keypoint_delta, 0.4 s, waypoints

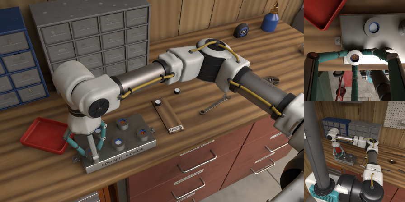R -154 675 422, 0 100 0, 100 0 -8, 34, tips 0 -24 198, 23 13 200, -17 12 199. Camera 725, 3 72 69, 100 -4 0

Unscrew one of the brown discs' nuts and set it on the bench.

R500500503517499484482500518t500517495i478479490m517492494
